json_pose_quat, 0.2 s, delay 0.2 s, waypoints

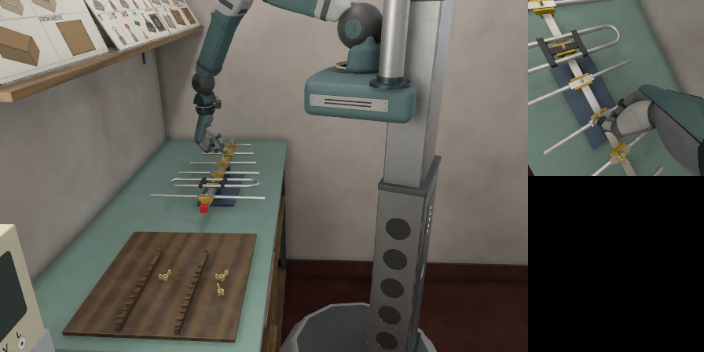R 545 -49 123, -45 -40 -80, 59 53 -60, 0, tips 41 34 123, 21 42 116, 6 43 74. Base. Camera -258 1147 623, 43 -82 -39, -89 -46 -3
{"arm": {"position": [0.545, -0.049, 0.123], "rotation": [0.128, -0.386, -0.867, 0.290], "gripper": 0.000, "thumb": [0.041, 0.034, 0.123], "index": [0.021, 0.042, 0.116], "middle": [0.006, 0.043, 0.074]}, "base": [0.000, 0.000, 0.000]}

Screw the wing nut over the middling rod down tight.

{"arm": {"position": [0.546, -0.048, 0.117], "rotation": [0.120, -0.363, -0.876, 0.293], "thumb": [0.044, 0.034, 0.122], "index": [0.021, 0.041, 0.115], "middle": [0.006, 0.044, 0.073]}}
